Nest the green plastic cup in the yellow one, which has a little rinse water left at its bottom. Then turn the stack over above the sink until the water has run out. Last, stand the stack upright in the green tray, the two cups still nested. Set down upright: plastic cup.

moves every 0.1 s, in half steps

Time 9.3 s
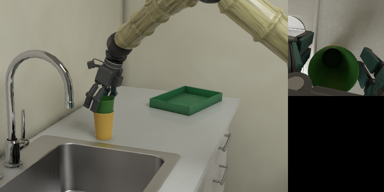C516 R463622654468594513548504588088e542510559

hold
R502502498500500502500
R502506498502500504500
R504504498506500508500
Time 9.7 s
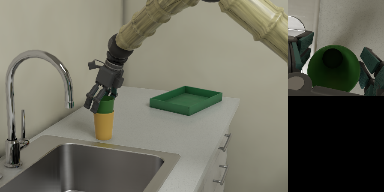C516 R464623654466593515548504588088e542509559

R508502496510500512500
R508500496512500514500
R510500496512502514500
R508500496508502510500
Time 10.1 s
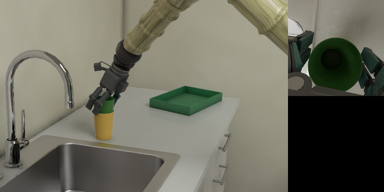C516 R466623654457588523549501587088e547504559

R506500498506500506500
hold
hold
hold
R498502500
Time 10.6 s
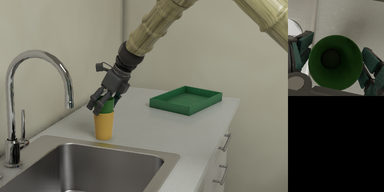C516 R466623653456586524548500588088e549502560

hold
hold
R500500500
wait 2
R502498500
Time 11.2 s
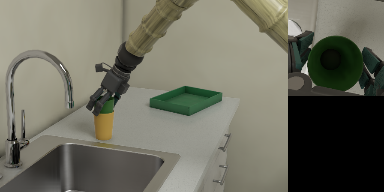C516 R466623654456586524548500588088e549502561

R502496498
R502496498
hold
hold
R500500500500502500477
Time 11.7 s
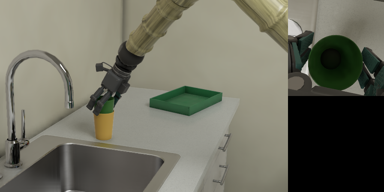C516 R466623653456586524548500588088e549502561

hold
hold
hold
hold
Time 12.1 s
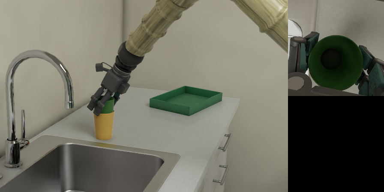C516 R466623653456586524549500587072e549502560

hold
R500486498
R500470496500500502500
R504452478494500506500
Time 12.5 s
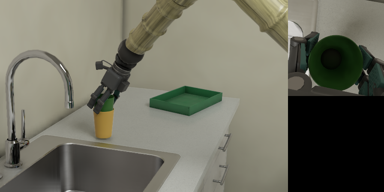C516 R466620653456586524549501587072e550501559

R508446454484500510500
R508464430476500514500e556446518
R509490416470500516500
R509504412466500518500
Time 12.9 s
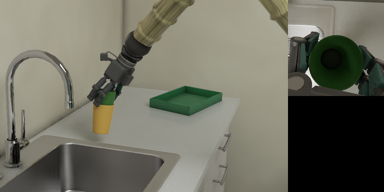C516 R467613639447584511549519585072e561490561

R509504412466498518500
R509502412466498518500
R509502410464498518500
R509504410464496518500
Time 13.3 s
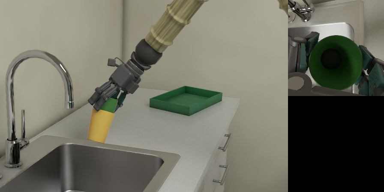C516 R469614620436576490544547577072e573482576

R509506412466496518500
R509504412466494518500e533500574
R509504412466492518500e522508570
R509502412466492518500e512514562
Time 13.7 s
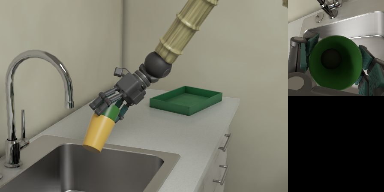C516 R471615601427561471533570563072e580482590

R509504414466492516500e502520558
R509502418468490514500e496524554
R508502430472490514500e494526550
R506502448480492510500
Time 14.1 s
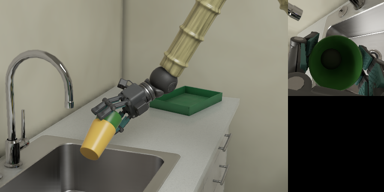C516 R473615583423544454521586547072e580486601

R504502468486496506500
R504500484
hold
hold
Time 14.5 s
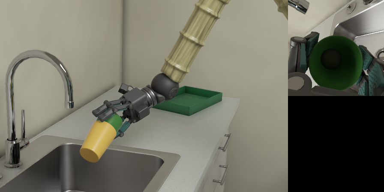C516 R474615579423539450518589542072e579488604

hold
hold
hold
hold
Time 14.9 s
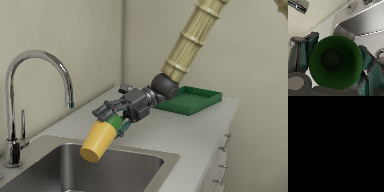C516 R474615579423539450518589542072e579488604

hold
hold
hold
hold
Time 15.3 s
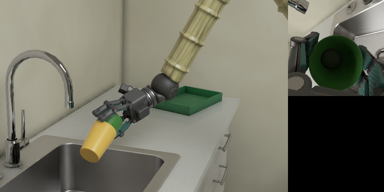C516 R474615579423539450518589542072e579488604

hold
hold
hold
hold
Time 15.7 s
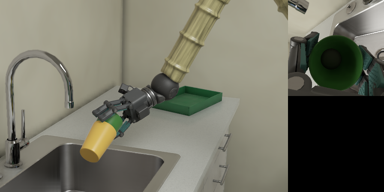C516 R474615579423539450518589542072e579488604

hold
hold
hold
hold
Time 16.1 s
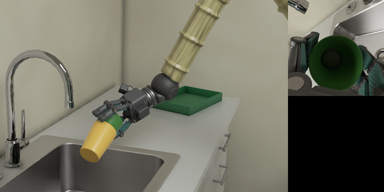C516 R474615579423539450518589542072e579488604

R500498498494500502500
R498498498486502506500
R498500498476506510500
R498500498470508512500
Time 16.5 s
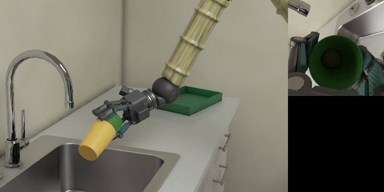C516 R473615579420531448515593533072e579492610

R498496500466506514500
R498496500466506514500
R498496500466504514500
R500496500466502516500
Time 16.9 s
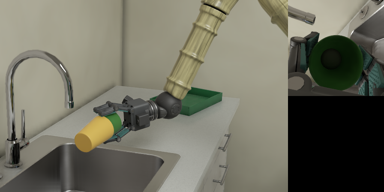C516 R473615579416509447506600507072e577503624

R502494498466500516500
R502494498466500516500
R502492498466498516500e494572560
R500490500466494518500
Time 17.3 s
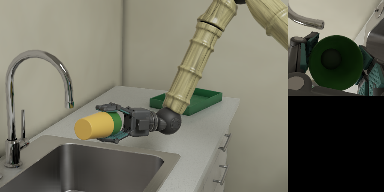C516 R473613579416485448494598482072e576518638

R502486500466492516500
R502480500468492516500
R502474498468490514500
R502472498468488514500
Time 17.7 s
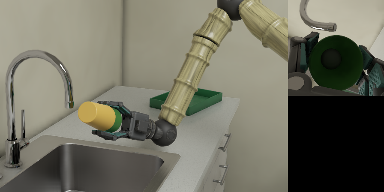C516 R473609579422463450485589457072e574531646

R502468498468486514500
R500466500468486512500
R502466498468484510500
R504464498468482508500
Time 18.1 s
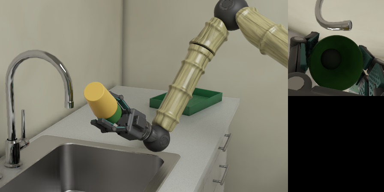C516 R473602579432444453484574435072e573539649

R502464500468482508500
R500466500468482506500
R500470498468482506500
R502472498468480504500
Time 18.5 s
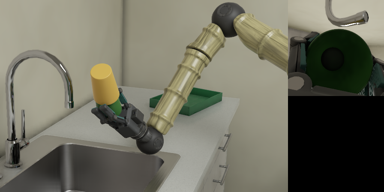C516 R473595579441430460491555417072e571545651

R502474500470480504500
R502476500470480502500
R500478500470478500500
R500482498470478500500
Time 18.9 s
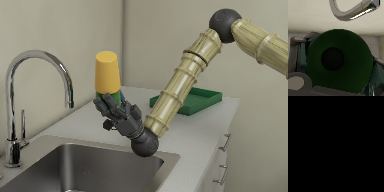C516 R474589579448420469505533406072e569550651

R502484498470480500500e494526506
R502486500470478498500e504542518
R500488502472478496500e510546522
R500492502474480496500e506538516
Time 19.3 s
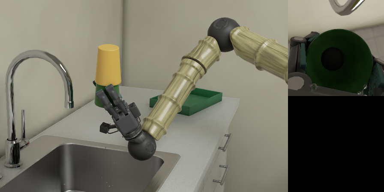C516 R474586580451415480521510403072e570558654

R502494498480484498500
R502494496488490500500
R500496496494494500500
hold
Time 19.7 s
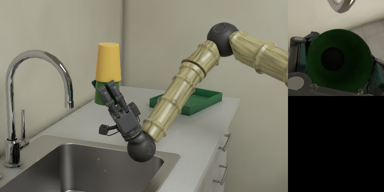C516 R474585580452413486529499404072e569562655

hold
hold
hold
hold
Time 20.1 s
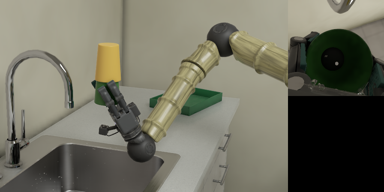C516 R474585580452413486530499404072e569562655

R500498498
hold
R502496498
hold
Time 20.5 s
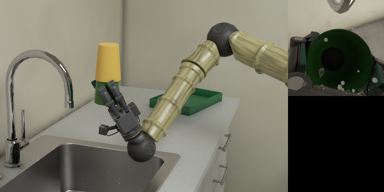C516 R474585580452413486530500404072e569561655

hold
R500500498
hold
hold
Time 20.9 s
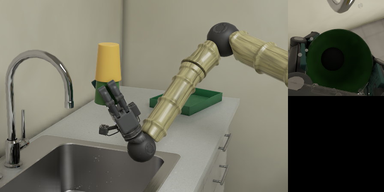C516 R474585580452413486530500404072e569561655

hold
hold
R500500498500500498500
R500502500500500496500
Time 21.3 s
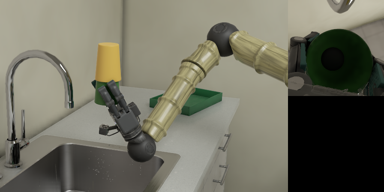C516 R474585579451414486530499404072e569561655

R500500500500500496500
R500500500500498496500
hold
R500502498498498498500
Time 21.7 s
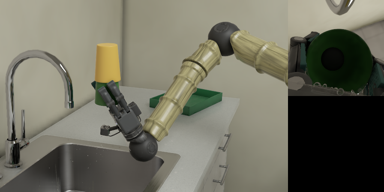C516 R474586580449415485530498405072e570561656

R500502498498498498500
hold
R502498498500500498500
R500498498502502498500
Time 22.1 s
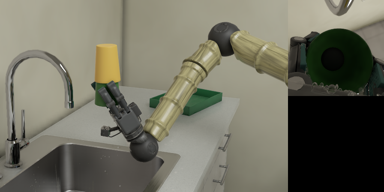C516 R474586580448416486531497405072e570561656

hold
R500500500502502502500
hold
R500498498502500500500
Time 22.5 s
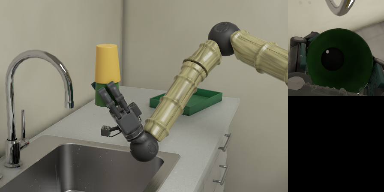C516 R474586580448416485530498405072e570561656

R500498498504502500500
R502498498
R500496498500500502500
R500496498498500504500
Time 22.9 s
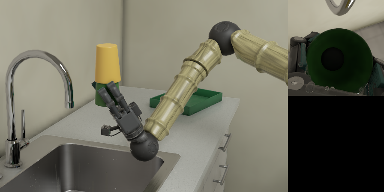C516 R474586580449416484529500404072e571560656

R500496498498500504500
R500494498500500504500
R502492498500500504500
R502494498498500504500
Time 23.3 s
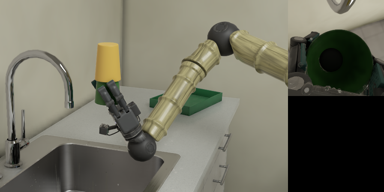C516 R474585580451414485529500404072e570561655

R500494498498500504500
R500494498500500506500
R500494500500500506500e500510502
R500496500498500504500e504522508
